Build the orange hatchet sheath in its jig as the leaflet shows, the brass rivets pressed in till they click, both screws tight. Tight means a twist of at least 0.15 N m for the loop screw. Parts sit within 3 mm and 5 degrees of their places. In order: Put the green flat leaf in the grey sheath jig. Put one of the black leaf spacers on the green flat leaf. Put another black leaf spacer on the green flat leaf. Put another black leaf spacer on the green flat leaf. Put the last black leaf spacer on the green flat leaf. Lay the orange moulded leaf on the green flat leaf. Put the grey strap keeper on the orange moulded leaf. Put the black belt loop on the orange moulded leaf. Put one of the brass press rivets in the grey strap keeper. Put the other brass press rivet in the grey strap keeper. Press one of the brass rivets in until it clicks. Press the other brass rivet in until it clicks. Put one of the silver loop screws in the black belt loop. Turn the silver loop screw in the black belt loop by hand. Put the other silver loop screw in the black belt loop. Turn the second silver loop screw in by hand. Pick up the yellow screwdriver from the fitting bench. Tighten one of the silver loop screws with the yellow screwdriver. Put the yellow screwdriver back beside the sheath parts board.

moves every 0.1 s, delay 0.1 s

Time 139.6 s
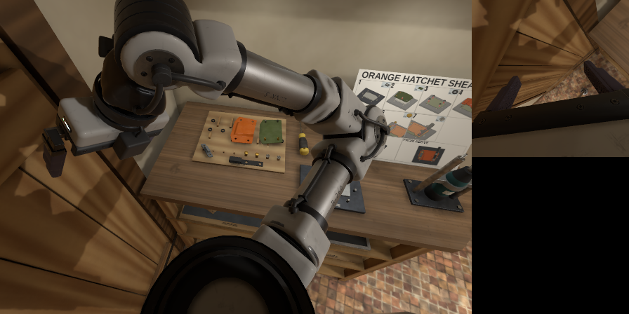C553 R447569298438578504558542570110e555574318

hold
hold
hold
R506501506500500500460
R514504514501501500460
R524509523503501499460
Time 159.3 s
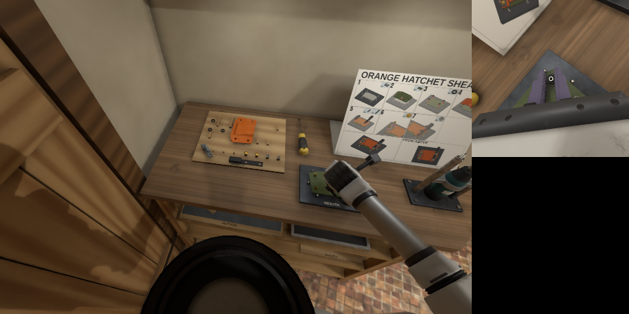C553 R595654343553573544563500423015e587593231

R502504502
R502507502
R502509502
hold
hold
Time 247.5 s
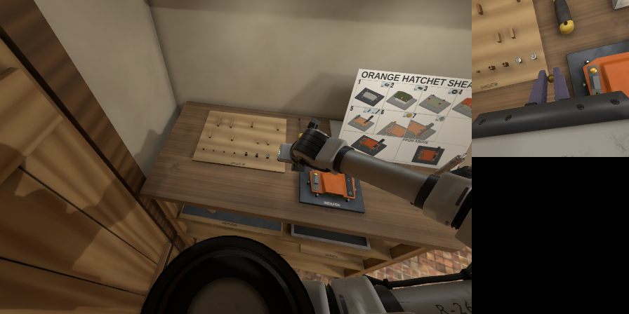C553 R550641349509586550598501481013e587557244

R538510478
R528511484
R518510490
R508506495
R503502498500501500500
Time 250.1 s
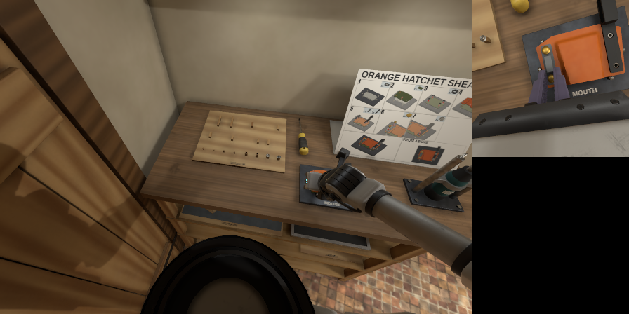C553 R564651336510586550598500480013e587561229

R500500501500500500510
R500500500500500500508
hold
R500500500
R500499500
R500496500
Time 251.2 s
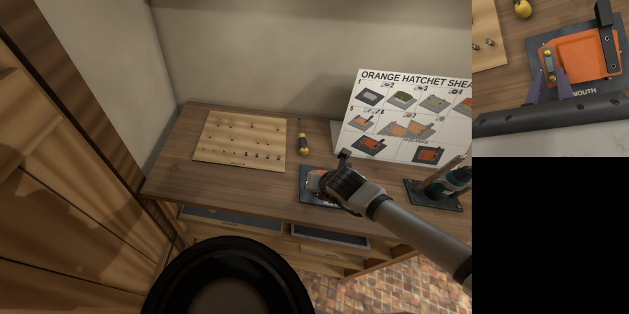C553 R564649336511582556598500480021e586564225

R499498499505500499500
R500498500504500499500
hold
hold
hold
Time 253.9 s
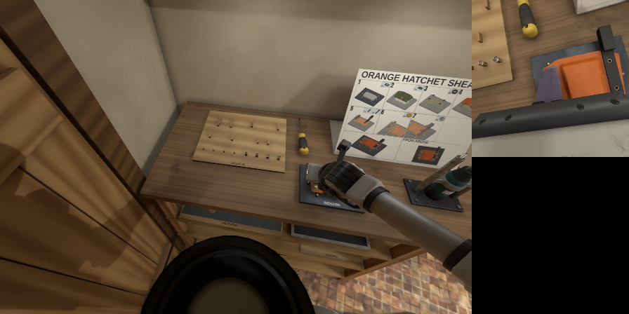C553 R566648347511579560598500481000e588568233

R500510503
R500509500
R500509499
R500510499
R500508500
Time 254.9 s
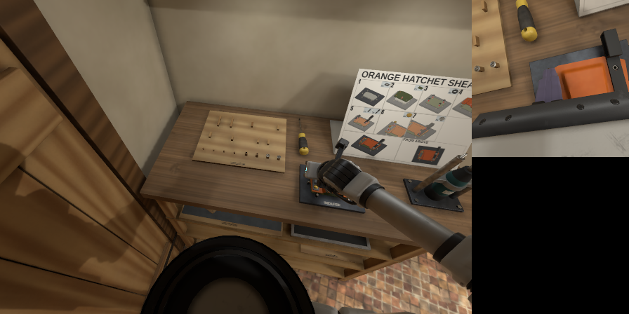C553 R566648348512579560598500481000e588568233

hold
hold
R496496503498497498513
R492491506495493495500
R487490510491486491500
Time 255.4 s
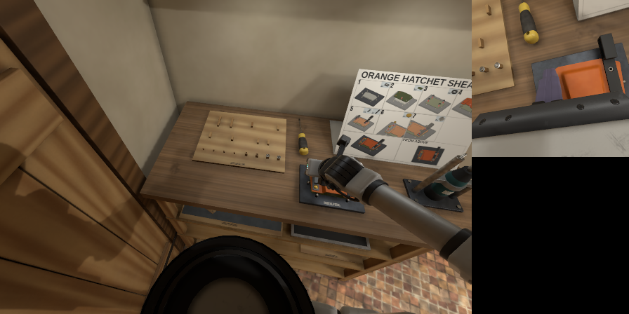C553 R565645349511580559599498484000e588563237

R484492513487479488500e493459543
R481495514484473487500e493471544
R480497514482470486500e497492539
R480500514482468487500e496498541
R479501514482466489500e493494542
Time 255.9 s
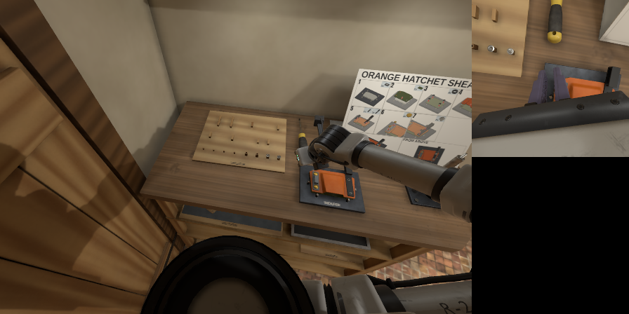C553 R556642355508591541593478529013e585552257

R480503513483465491500
R480504512483465493500
R481505511484465494500
R480506512484465496500
R481508511486467498500
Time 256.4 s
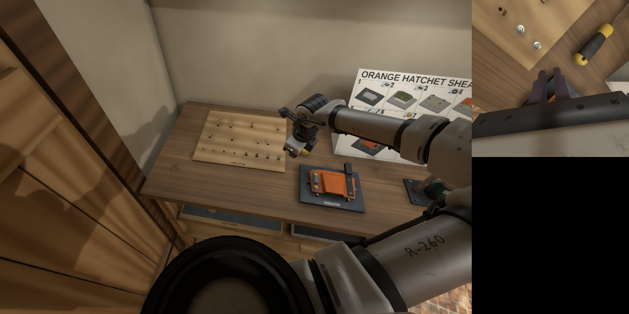C553 R546644361503599516553485583013e580552278

R483509511488471500500
R486509509491479500500
R489508507495487500500
R494506504498494500500
hold
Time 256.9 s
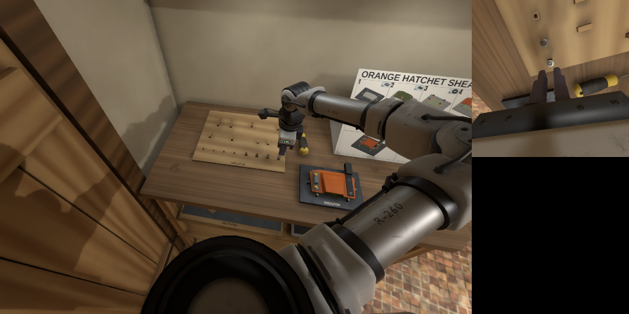C553 R538648365500600500517500599013e576557290

hold
R500500499500500500500
R500501499
R500506500
R500511500500500501500
R500514499
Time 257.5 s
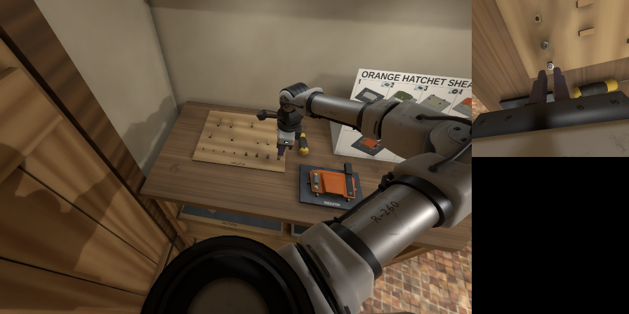C553 R538650366500600500516500599013e576559290

R500513499
R500510500
R500508500
hold
hold
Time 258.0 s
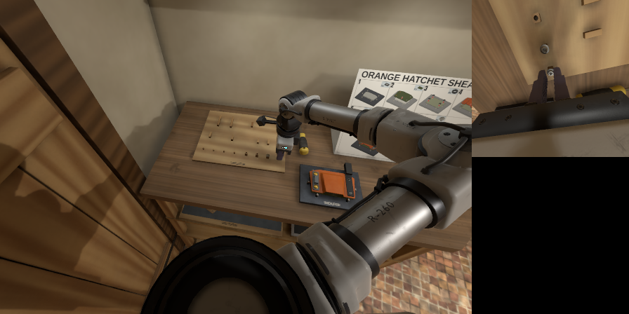C553 R538655365500600500516500599013e577561291

R500501500500500500487
hold
hold
hold
hold
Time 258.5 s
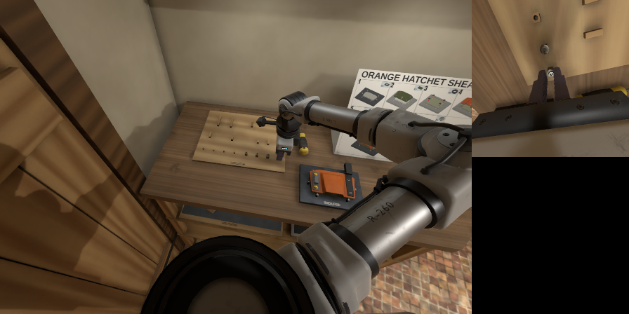C553 R538655365500600500516500599010e577561291

hold
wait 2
R501494500
R504486499500499500500
R514478494500494500500
R526476488500487500500
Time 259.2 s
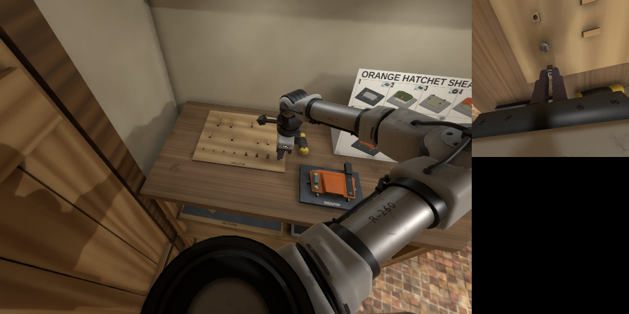C553 R539652365500600500515500599008e577558288

R536477481500478500500
R542481475500470499500
R545485471500466499500
R545489469499464499500
R545493467499463500500
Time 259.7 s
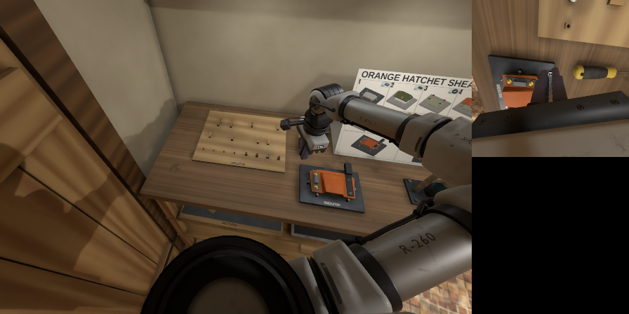C553 R559642354500600501469499595008e584555268

R545496466499463500500
R544500466500464499500
R543503465500465499500
R538507467499470499500
R532509471499477499500
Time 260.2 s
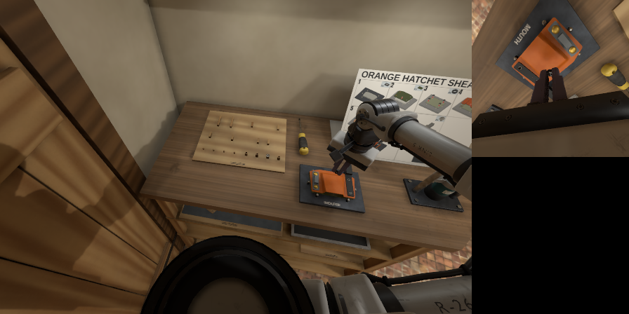C553 R582641337499600500418499558008e588558248

R522510478500486499500
R514509485500493500500
R506506492
hold
hold
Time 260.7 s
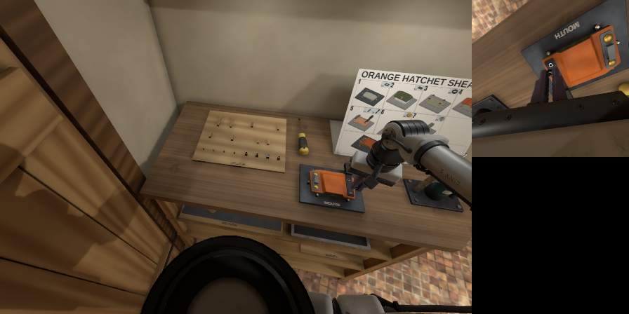C553 R590645328500600500409500542008e588560241

hold
R498505500
R497511500
R497512500
R499510500
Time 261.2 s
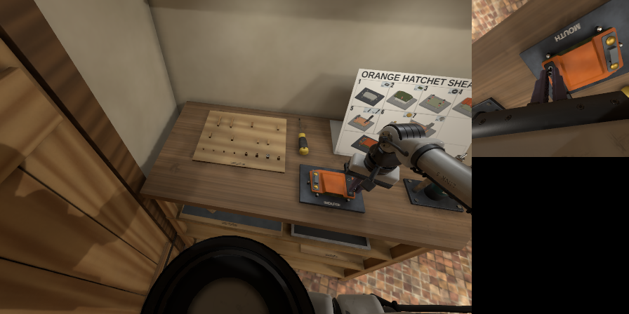C553 R589648328500600500409500542008e588561242

R500507500
R501505501
R501503502
R501503502
R500503500
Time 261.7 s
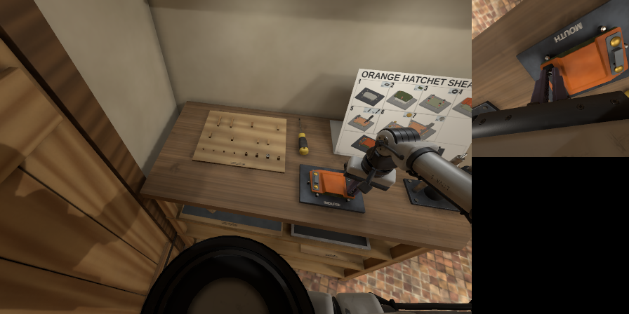C553 R590651329500600500409500542008e589563243

R500503499500499500500
hold
hold
hold
R499500499500520500500
R499500499500541500500
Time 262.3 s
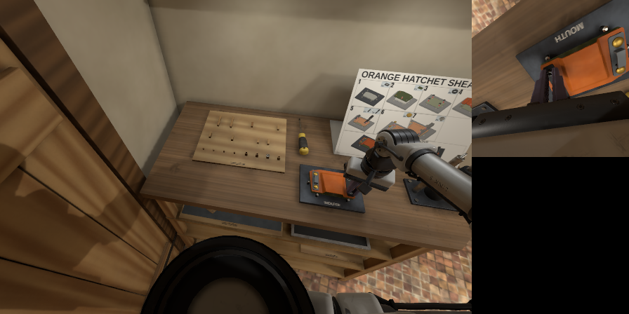C553 R590652329500600500410500543008e589563243

R499500499500555501500
R499500499500559501500
R499500499500560501500
R499500499500560501500
R499500499501561501500
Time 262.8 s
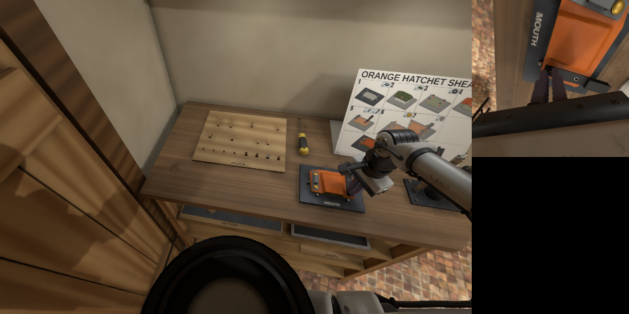C553 R590652329500600500486500599008e588560244

R499500499501561501500
R499500499500561501500
R499500499500561501500
R499500500500561500500
R499499500500561500500
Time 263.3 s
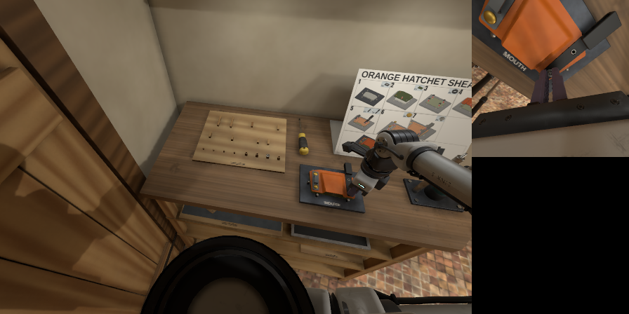C553 R590652328500600500581500559008e587556245

R499499500501561501500
R499499500501560501500
R499499500501560500500
R499499501500560500500e499496504
R499499501500561501500e502506498
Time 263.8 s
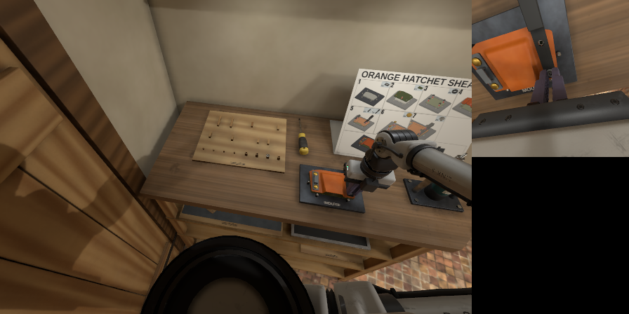C553 R589652328501600500590499457008e586551248

R499500501501561501500
R500500501501560501500
R500500501501560501500e499496502
R500500500501560501500e501504497
R500500500501560500500e501504498
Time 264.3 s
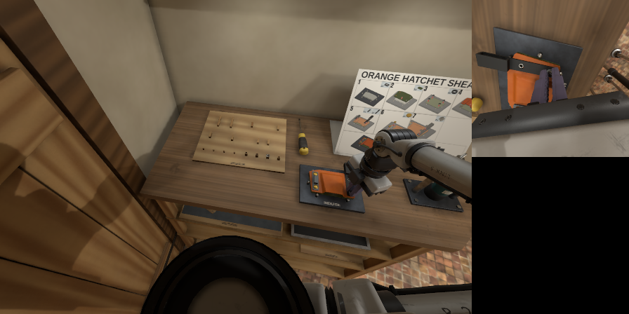C553 R589652329500600500506500400008e586552248

R500499500500560500500
R500499500500560501500
R501499500501557501500
R501500500501550500510
R501500500500532500507
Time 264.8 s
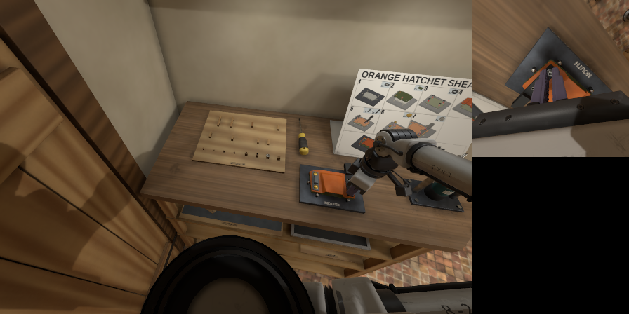C553 R589652329500600500417500444008e585548250

R500500500
hold
hold
hold
R500500500500497500500
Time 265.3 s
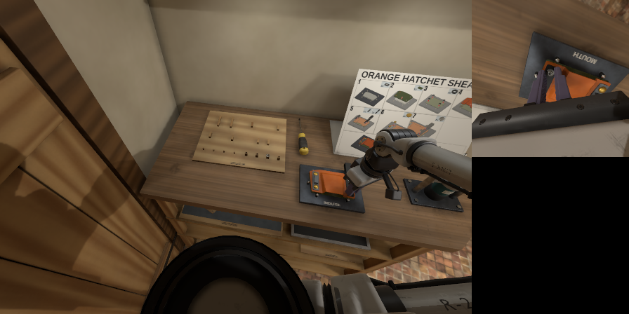C553 R589652329500600500408500461015e585548250

R500498500500479500500
R500497500499460500500
R499498500499446500500e504511493
R499500500500441499500
R499500500500439499500
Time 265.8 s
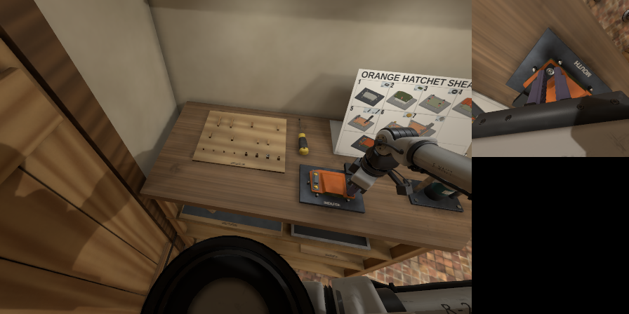C553 R589651329500600499445499416015e586552248

R500500499499438499500
R500500500499438500500
R500501499499438500500
R500500500500438500500
R500500500500438499500
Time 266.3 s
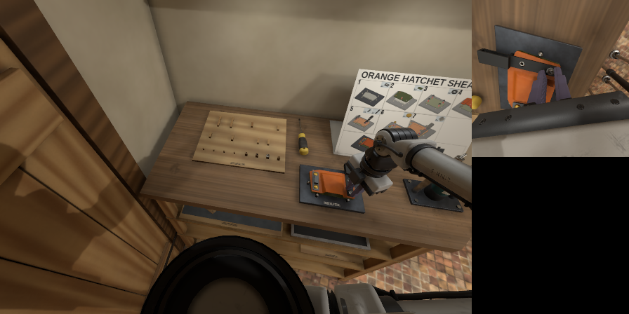C553 R589651329500600499549499413015e587556245

R500500499500439499500
R500500499499439500500
R500500500499438500500e502511495
R500501500500438500500
R501501500500438500500
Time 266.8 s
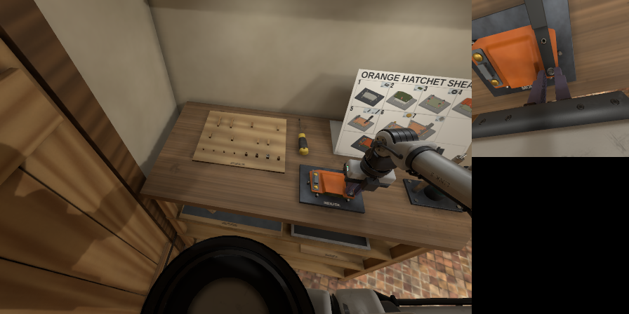C553 R589651328500600500600500504015e588560243

R501500500500438499500
R500500500499438499500
R500500500499439499500
R500500501499439500500
R501500500500438500500
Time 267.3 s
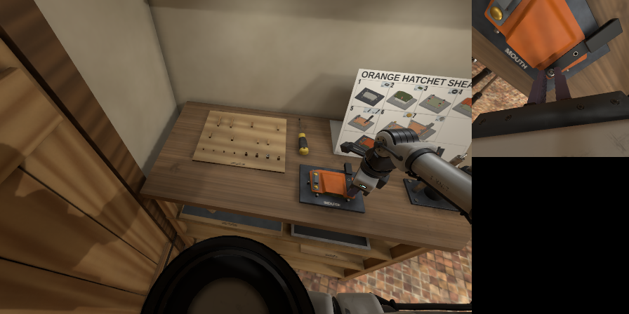C553 R589651329501600500542500591015e589563242

R500500500500438500500
R500500500499439500500
R500502501499442499500
R500503501500449499485
R500502500500468500500
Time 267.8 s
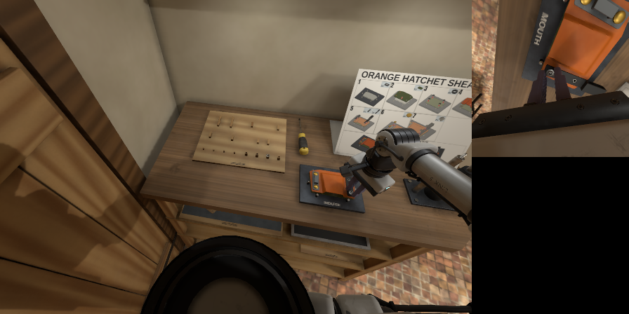C553 R589651329500600500441500581015e589566242

R500500500500487500500
R500500500
hold
hold
hold
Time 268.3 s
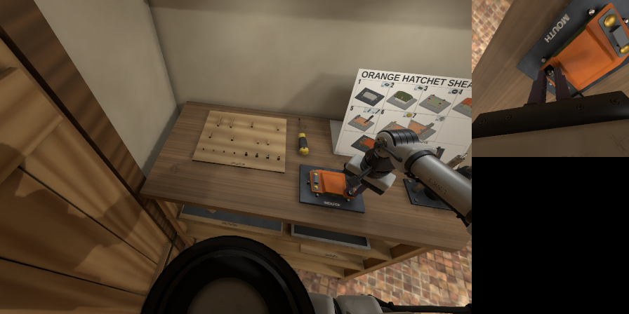C553 R589652329500600500426500568010e589566242

hold
R500500500500503500500
R500500500500521500500
R500500500500541501500
R500500500500554501500
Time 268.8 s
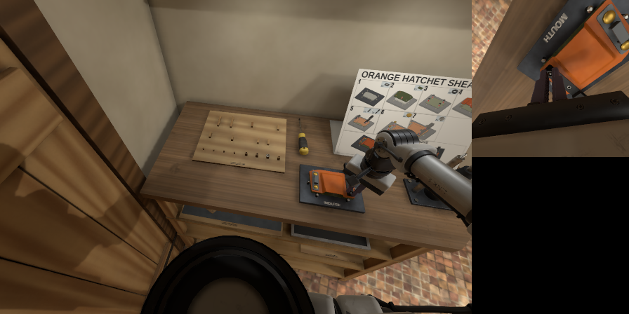C553 R590652329500600500441500581007e589565242

R500500499501559501500e500500500
R500500499501561500500
R500500499501561500500
R500500499500562500500
R500500499500562501500
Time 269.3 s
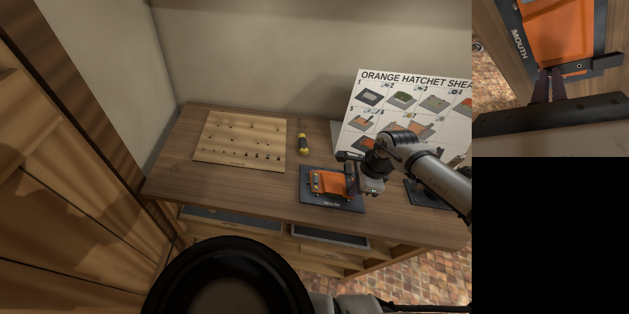C553 R589652329500600501541499591007e589564242

R499500499500562501500
R499500499500562501500
R499500499500562501500
R499500499500561501500
R499500499500561500500
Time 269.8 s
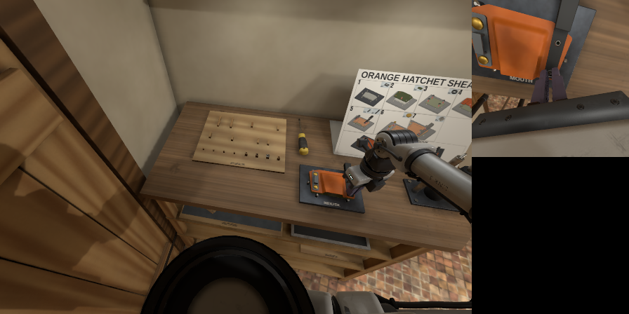C553 R589652329500600500600500505007e588560243

R498500499500562501500
R498500499500562501500
R498500500500562501500e499495503
R498500500500562501500
R499500500500562501500
